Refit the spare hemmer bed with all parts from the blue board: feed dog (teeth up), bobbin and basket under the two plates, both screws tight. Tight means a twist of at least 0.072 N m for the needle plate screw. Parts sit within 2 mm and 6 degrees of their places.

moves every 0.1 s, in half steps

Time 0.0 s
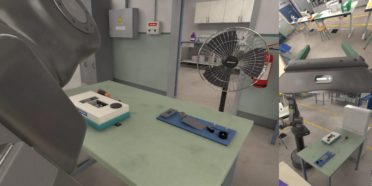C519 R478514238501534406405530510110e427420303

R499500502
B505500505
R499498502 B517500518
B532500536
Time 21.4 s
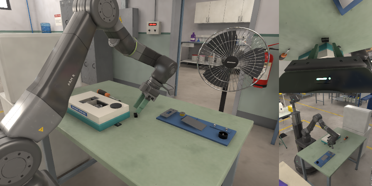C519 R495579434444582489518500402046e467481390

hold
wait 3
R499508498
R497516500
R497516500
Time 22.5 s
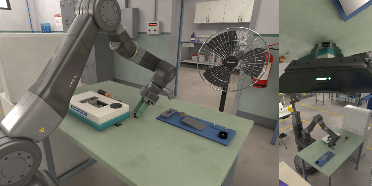C519 R495584434444582489518500402046e468483392

hold
hold
R499498498502500499460
R499498498502500499460
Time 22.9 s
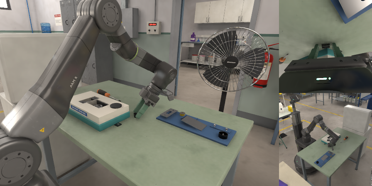C519 R495585434443582489518499402046e469484392

R499498498500500500460
R499500498500500500460
R499500498500500500490
R499500498500500500490
R499500498500500500490
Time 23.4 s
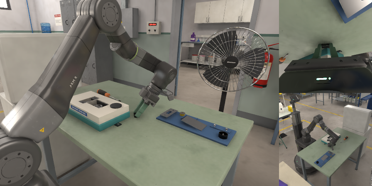C519 R495585434444582489518499402027e469484392

hold
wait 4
R500474497500500497500
R502452496499502493500
R509454488493504485500
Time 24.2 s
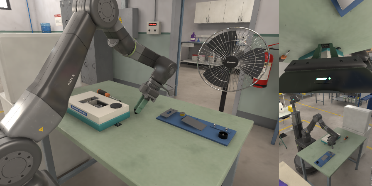C519 R496580434446583489518499402027e467481390

R514472482486506476500
R514484479481506469500
R514490479480506468500
R517494479480508468500
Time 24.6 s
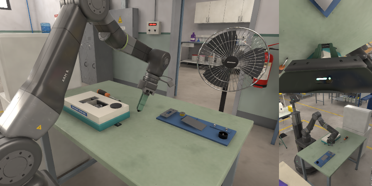C519 R499576429466591479510481402027e460476388

R515498480482508468500
R515496480484506467500
R515496478484504467500
R515498478484504467500
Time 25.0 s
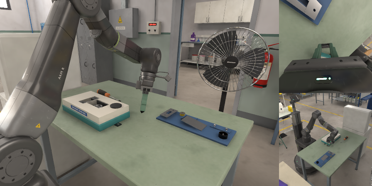C519 R503576425487594468499468405027e455474387

R517496479486504466500
R518496478486502466500
R518498478487502464500
R518498478489500463500
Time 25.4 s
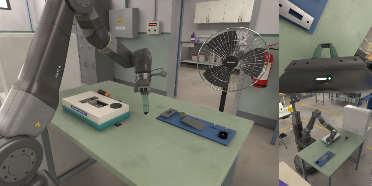C519 R507575420511590458487460409027e451472387

R518496478489500463500
R518496478491498463500
R518496478494496464500
R520496477494494464500
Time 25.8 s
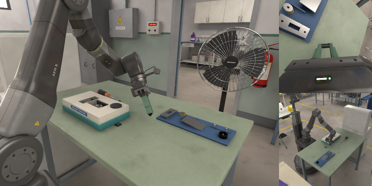C519 R511575416536581453477459412027e447470386

R520498477497492464500
R520498477500490464500
R523496474501490463500
R525498473506488465500
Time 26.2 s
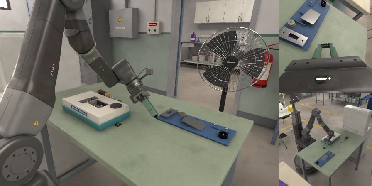C519 R516574411560567457473466410027e445469385

R525500473510486467500
R523502471515484470500
R523504471520484474500
R525508470527486479500
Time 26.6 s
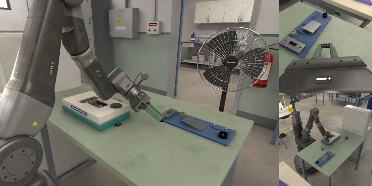C519 R522575405577557472478483404027e447467380

R524514469529486485500
R519526472525490493500
R514536476518496501500
R509536485
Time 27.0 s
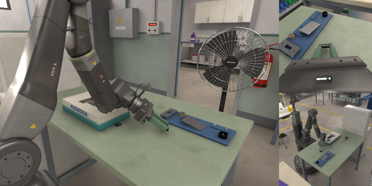C519 R526582399581558486483500401027e454467375

R502528493503500500512
R499516498
hold
hold
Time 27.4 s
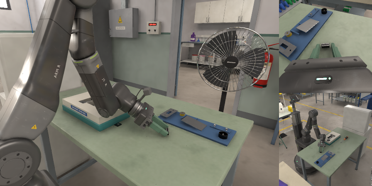C519 R526585399581557486483500401039e457469376

hold
hold
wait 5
R499478498501498502500
R499458498499494506500
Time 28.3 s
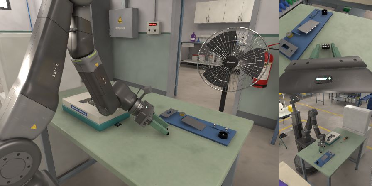C519 R526583399580558487484500401039e456468375

R499464498497484512500
R500484500495476519500
R499494498495472522500
R497496500495468519500
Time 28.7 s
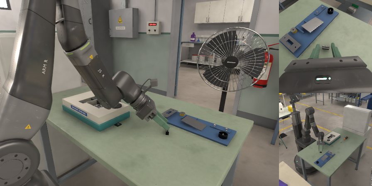C519 R526579399574568497500496400039e451462365

R499498498496466518500
R499498498496468518500
R499496498497466515500
R497496500498464514491
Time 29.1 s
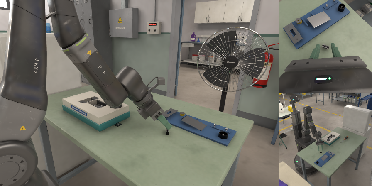C519 R526578399562577514529495405039e449460357

R499496498499464511500
R500494500502464509500
R499496498503464508500
R499496498502464506500
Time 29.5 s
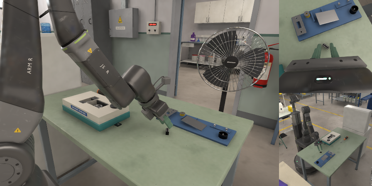C519 R526577399550581530554498416030e449459351

R499496498504464505500
R499496498507466502500
R500494500507466499500
R498494501506466498500
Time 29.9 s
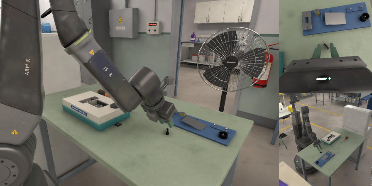C519 R526576399539580546575502433030e451459348

R499494498509466498500
R499496498510466497500
R499496498512468496500
R497494500512468493500
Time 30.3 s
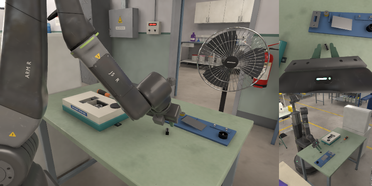C519 R525575398528575560589504454030e456460345

R499494498514470492500
R499494498514470492500
R500494497517470492500
R500496497517472492500
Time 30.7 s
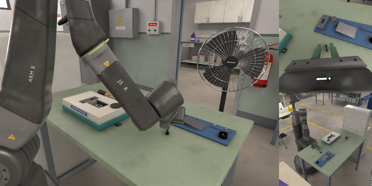C519 R526574398517565574597502476030e462463343

R501506502512482493500
R499516506508490497500
R499514506
hold
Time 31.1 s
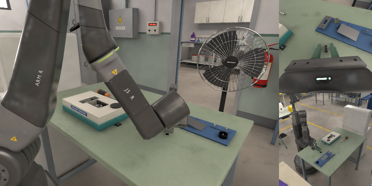C519 R526577399513561578599500483030e469466343

hold
R497498500
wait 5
R499514506500498500500
R500528510
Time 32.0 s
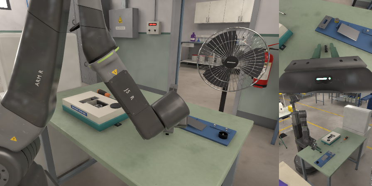C519 R526578399513562578599500483030e470466343

R500530510
R501522507
R499512506
R498502501499498498500
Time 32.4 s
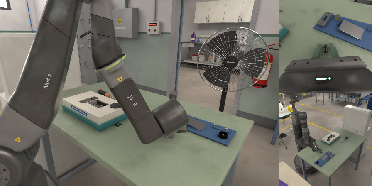C519 R527583400512562578599501484030e475469345

hold
R499498498500500500470
hold
hold
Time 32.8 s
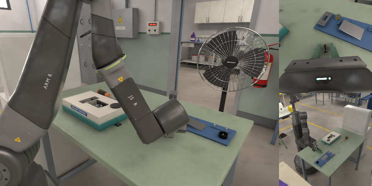C519 R527583400512562578599500484030e475469345

hold
hold
hold
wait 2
R498474501500500497500
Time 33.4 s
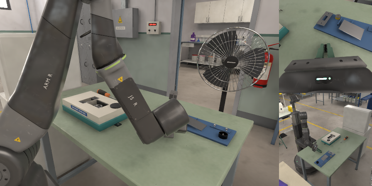C519 R527583400512562578599500484011e475469345

R495450504501500494500
R480432510498504491500
R462428520495508491500
R440438530489514496500
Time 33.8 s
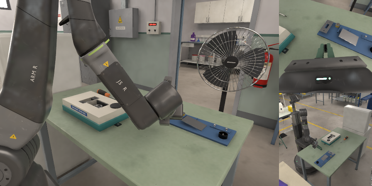C519 R523570403518562576598495481011e459461344

R426454538485520504500
R417468543487522506500
R415478544488522504500
R413484545491522505500
